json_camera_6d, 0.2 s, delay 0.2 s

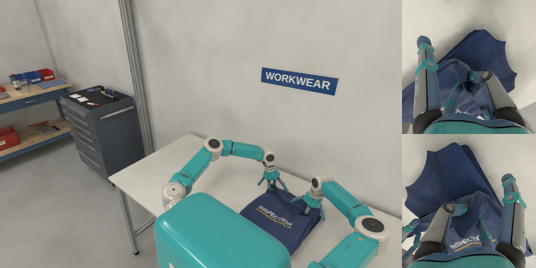R 510 365 1182, -2 76 65, -61 51 -61, 2, tips 0 -6 121, 76 0 122, 0 9 123, -76 0 122. L 390 290 1330, 23 88 42, 60 -47 65, 2, tips 0 3 121, 83 0 119, 0 -12 121, -75 0 122. Base. Camera 1014, -4 -88 -48
{"right": {"position": [0.510, 0.365, 1.182], "rotation": [0.789, 0.410, -0.458, -0.614, 0.506, -0.605], "gripper": 0.002, "thumb": [0.000, -0.006, 0.121], "index": [0.076, 0.000, 0.122], "middle": [0.000, 0.009, 0.123], "ring": [-0.076, 0.000, 0.122]}, "left": {"position": [0.390, 0.290, 1.330], "rotation": [-0.767, -0.101, 0.634, 0.598, -0.471, 0.649], "gripper": 0.002, "thumb": [0.000, 0.003, 0.121], "index": [0.083, 0.000, 0.119], "middle": [0.000, -0.012, 0.121], "ring": [-0.075, 0.000, 0.122]}, "base": [0.000, 0.000, 0.000]}

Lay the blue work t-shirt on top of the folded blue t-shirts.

{"right": {"position": [0.512, 0.369, 1.186], "rotation": [0.790, 0.406, -0.460, -0.614, 0.513, -0.600], "gripper": 0.000, "thumb": [0.000, 0.012, 0.107], "index": [0.075, 0.000, 0.122], "middle": [0.000, -0.022, 0.098], "ring": [-0.076, 0.000, 0.122]}, "left": {"position": [0.392, 0.296, 1.334], "rotation": [-0.764, -0.099, 0.637, 0.598, -0.479, 0.643], "gripper": 0.000, "thumb": [0.000, -0.016, 0.107], "index": [0.085, 0.000, 0.117], "middle": [0.000, 0.014, 0.102], "ring": [-0.075, 0.000, 0.122]}, "base": [0.000, 0.000, 0.000]}
